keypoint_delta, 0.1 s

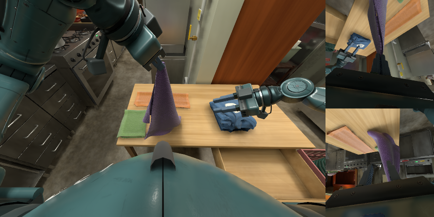R 220 323 299, -79 57 25, -21 13 -97, 39. L -10 142 283, 39 77 50, -53 -25 81, 3. Base. Head 0 49. Camera 1348, 0 75 66, 100 0 0

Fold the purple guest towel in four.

R508502497493490500492488500 L500480499500498502492499509 B500500500 E500500
